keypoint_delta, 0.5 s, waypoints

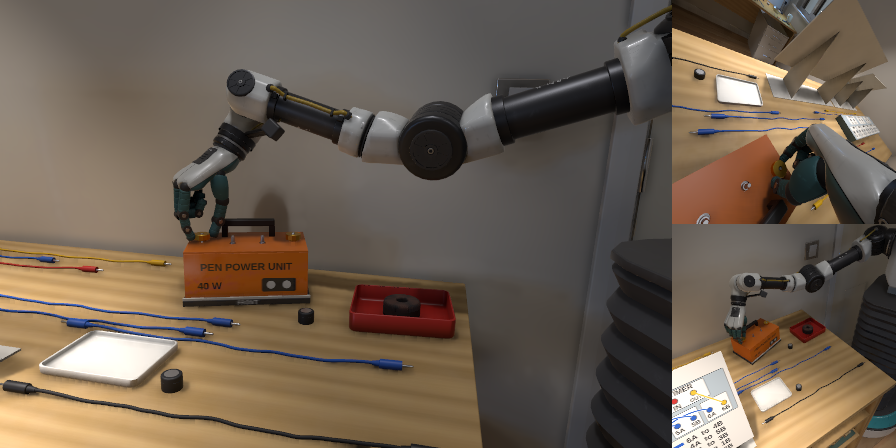R -215 210 803, -1 100 0, -82 0 -57, 12, tips 15 28 125, 15 67 126, 6 44 74, -10 40 66, -21 39 59. Base. Camera 1138, 1 23 97, 100 -3 0

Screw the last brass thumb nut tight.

R500500500494501485507501514t502517495i503479493m500500497r500500497l501500497 B500500500
